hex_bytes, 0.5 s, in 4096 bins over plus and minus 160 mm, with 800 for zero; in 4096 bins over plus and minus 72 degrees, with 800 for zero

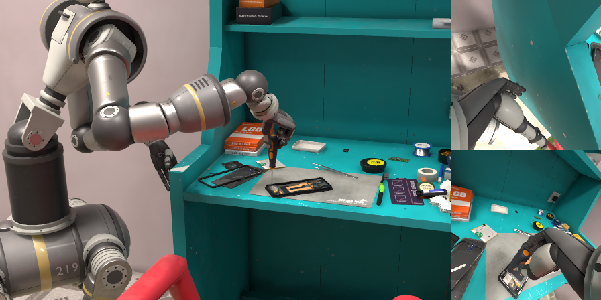R 103 536 1539, -12 97 22, 88 0 48, 14, tips 11 25 104, 21 52 106, 5 50 106, -9 37 47, -18 35 43. L -157 680 1697, 25 41 -88, -31 -83 -47, 81, tips 13 10 103, 18 -89 104, 3 -89 105, -11 -90 102, -24 -88 86. Camera 1407, -1 34 94, 100 3 0

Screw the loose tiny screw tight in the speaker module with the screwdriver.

8007C18037097FEBA0FFF8158038078008008008008008008008008008008008007FF801801800800800000800800800800800800800800800800800800800800800
